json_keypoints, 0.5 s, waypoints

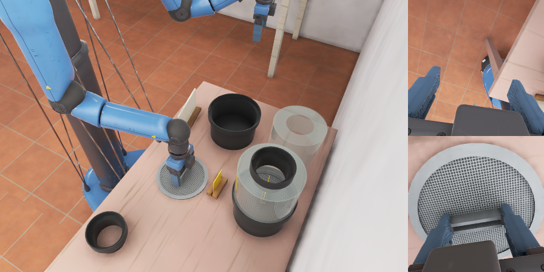R 370 -167 817, 0 0 -100, -14 -99 0, 68. L 478 418 1038, 0 0 -100, 0 -100 0, 94. Base. Camera 634 -689 1728, -21 60 -77, 94 33 0
{"right": {"points": [369.7, -167.5, 937.1, 376.1, -123.9, 817.2, 363.8, -210.6, 817.0]}, "left": {"points": [477.4, 417.5, 1158.2, 477.6, 360.6, 1038.2, 477.6, 474.6, 1038.3]}, "base": [0.0, 0.0, 0.000]}

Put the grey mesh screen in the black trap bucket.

{"right": {"points": [369.8, -164.3, 963.8, 375.2, -127.8, 843.9, 364.9, -200.4, 843.8]}, "base": [-0.1, 0.0, 0.000]}
